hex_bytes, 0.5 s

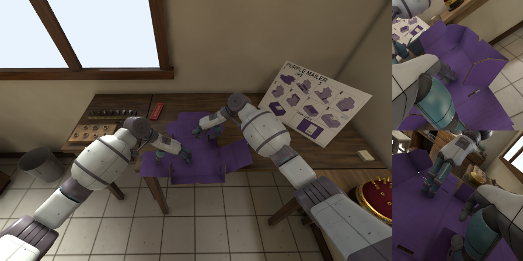R 47 685 553, -13 99 0, -99 -13 -4, 19, tips 24 30 133, 25 86 135, 8 54 93. L -109 707 433, 1 100 1, -100 1 -3, 119, tips 21 13 151, 30 -130 153, 6 -131 154. Base. Head 0 49. Camera 729, 0 75 66, 100 0 0

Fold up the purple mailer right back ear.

7FD8D6978824803800D6680080080080080080080080080080080080080080080000080080080080080080080A80C7FC800800800800800
